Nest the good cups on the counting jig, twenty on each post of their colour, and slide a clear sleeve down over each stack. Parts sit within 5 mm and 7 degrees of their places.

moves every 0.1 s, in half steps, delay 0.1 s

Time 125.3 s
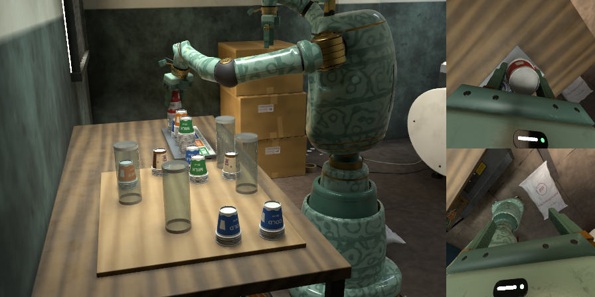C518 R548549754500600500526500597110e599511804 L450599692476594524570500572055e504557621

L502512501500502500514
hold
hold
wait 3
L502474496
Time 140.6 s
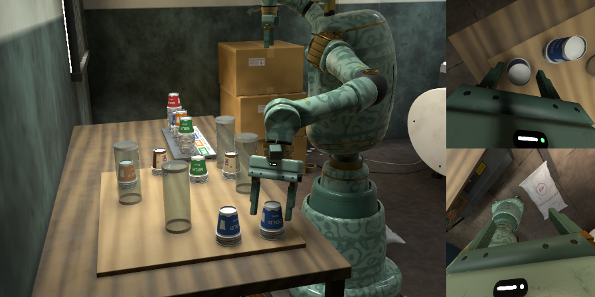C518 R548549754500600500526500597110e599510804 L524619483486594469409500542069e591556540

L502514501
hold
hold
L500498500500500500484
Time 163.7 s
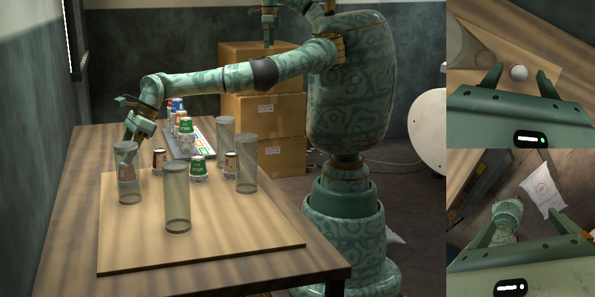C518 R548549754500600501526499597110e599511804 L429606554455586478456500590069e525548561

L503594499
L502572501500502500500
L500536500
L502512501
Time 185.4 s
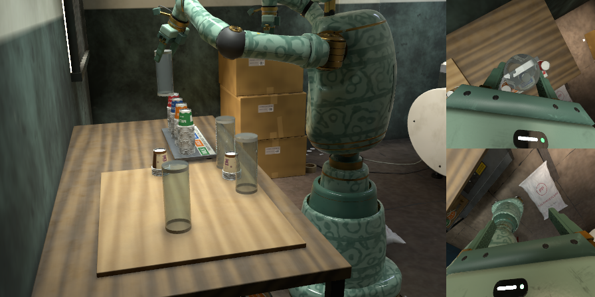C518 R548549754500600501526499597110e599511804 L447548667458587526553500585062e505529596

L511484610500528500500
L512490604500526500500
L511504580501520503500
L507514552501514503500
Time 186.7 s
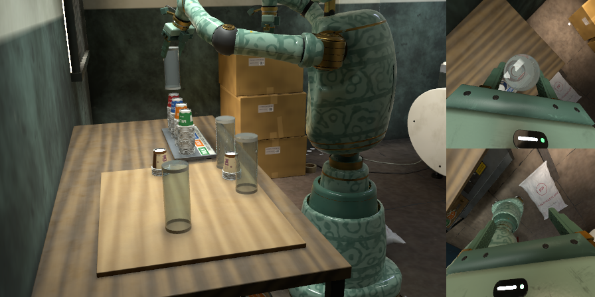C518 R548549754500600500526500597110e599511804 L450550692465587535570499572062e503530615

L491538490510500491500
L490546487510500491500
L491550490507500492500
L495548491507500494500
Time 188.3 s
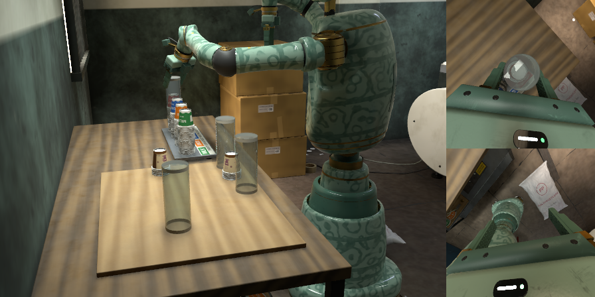C518 R548549754500600500526499597110e599511804 L450579693464587535570500571062e503546611

hold
L500498500
hold
L500502500
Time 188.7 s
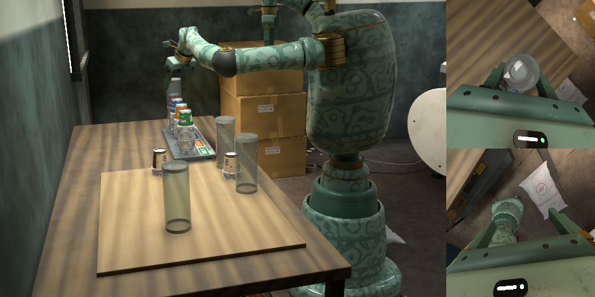C518 R548549754500600500526499597110e599511804 L450580693465587535570500571062e503546611

L500520500
L500540500
L502550501
L503548499
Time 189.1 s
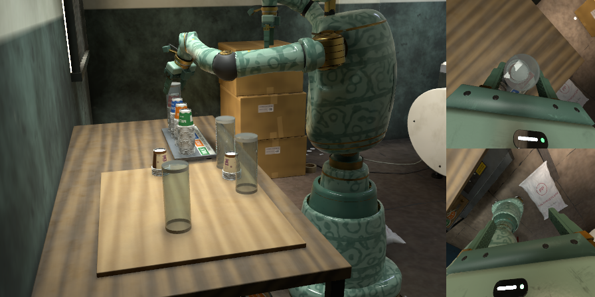C518 R548549754500600500526499597110e599511804 L450587693465587535570500571062e503550611

L503528499
hold
hold
L501506498
L501512498499500502512
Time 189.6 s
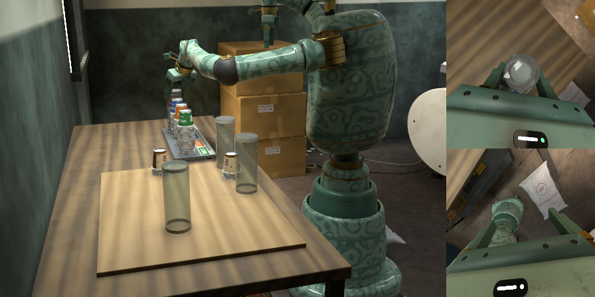C518 R548549754500600500526500597110e599511804 L450591693465587535570500571062e504553610

hold
hold
hold
L500496500
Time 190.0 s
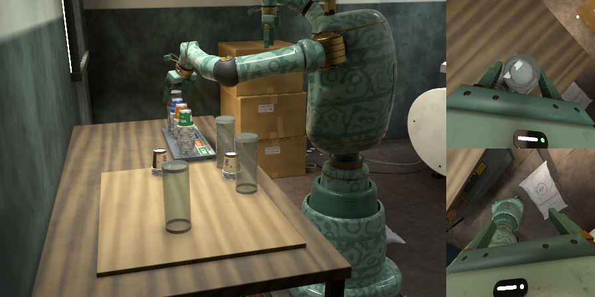C518 R548549754500600500526500597110e599511804 L450592693464587535570501571074e504553610

L501474498
L502448494500498500500
L502434484500496500500
L502434473500494500500
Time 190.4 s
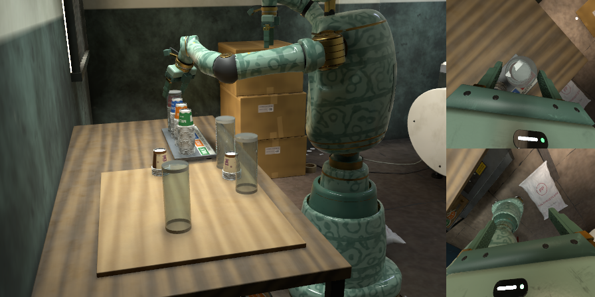C518 R548549754500600500526500597110e599511804 L451583691463586534569500572074e503549609

L505456457500490500500
L507480440501484498505
L505494418501480498500
L508498400500476500500
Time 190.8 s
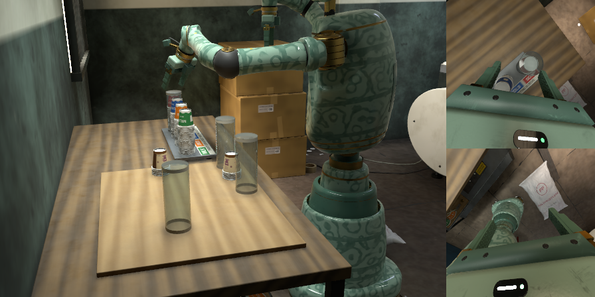C518 R548549754500600500526500597110e599511804 L451577678460586531561500579079e504545598

L511500388500472500500
L511500383498472499500
L511500383498472499500
L513500384501470498500
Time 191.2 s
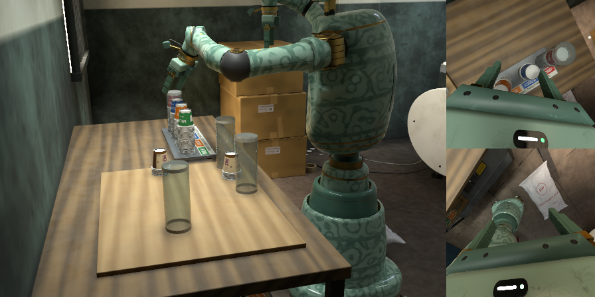C518 R548549754500600500526500597110e599511804 L454577654454586522543500590079e511544580

L513502384501470498500
L511500383498472499500
L511500382498472499500
L511500382499470497500
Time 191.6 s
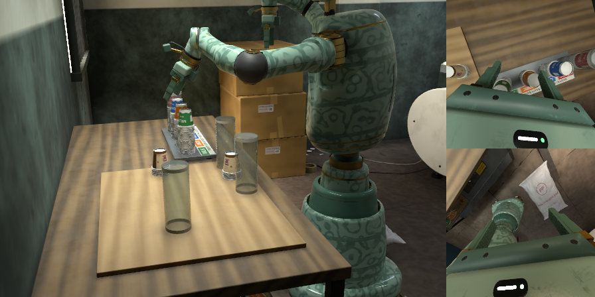C518 R548549754500600500526500597110e599511804 L456577630451586512523500597079e522543564

L513500382499470497500
L513500382500472500500
L513500384500472500500
L513500384498470499500
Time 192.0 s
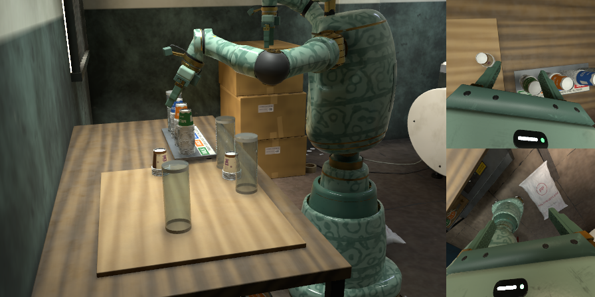C518 R548549754500600500526500597110e599511804 L459577605450586501502499600079e535542552

L513500384498470499500
L515500383500472500500
L515498383500472500500
L514498385498470499500
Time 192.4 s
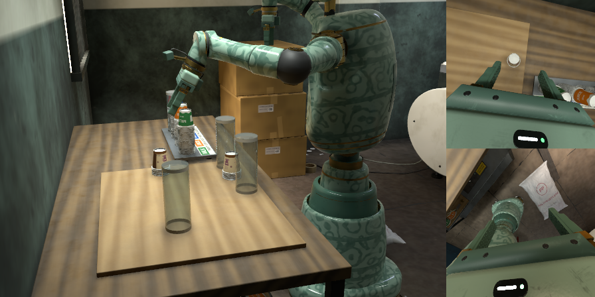C518 R548549754500600500526500597110e599511804 L461577580451587491480499598079e547540545

L514498385498470499500
L514500385500472500500
L514498385500472500500
L516498386498472499500
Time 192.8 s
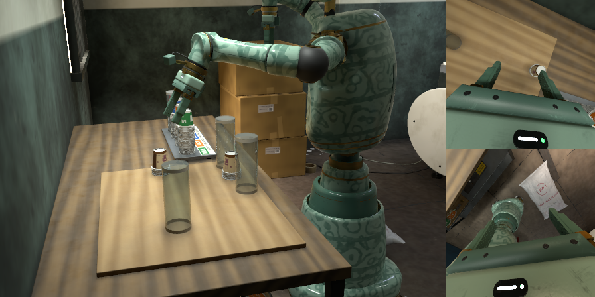C518 R548549754500600500526500597110e599511804 L464577555454587480459499591079e556538541

L516500386498472499500
L516500386499470502500e520500493
L516498386499470502500e513504495
L516498386500472500500e503502497
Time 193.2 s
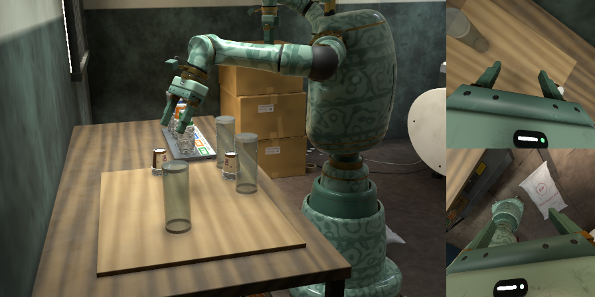C518 R548549754500600500526500597110e599511804 L467578530460587471441500581079e561538540

L516500386498472499500e497500501
L517502388498472499500e490502503
L517504390498472499500
L514506396497472501500
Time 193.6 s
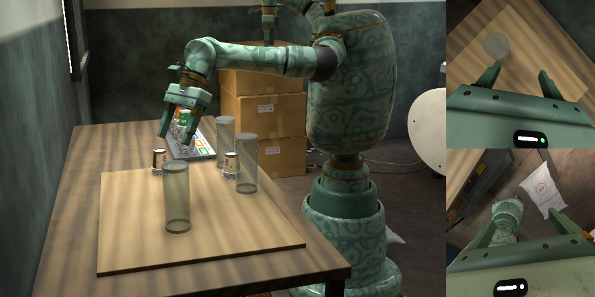C518 R548549754500600500526500597110e599511804 L470578505467587463425500567079e558538541

L512510417497478501500
L510512439499484502500
L505512467
L502510490
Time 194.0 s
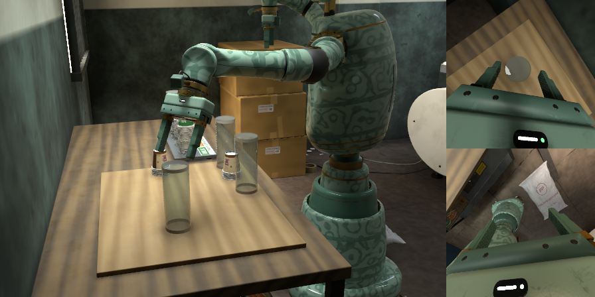C518 R548549754500600500526500597110e599511804 L472581491471587460418499557079e554539542

L499506502498500499500
hold
hold
hold
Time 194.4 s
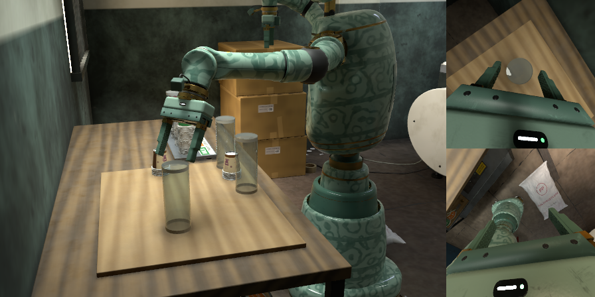C518 R548549754500600501526499597110e599511804 L472582492472587459418500557079e554539542

L497512501
L494528500
L496544500
L500552500500500500486
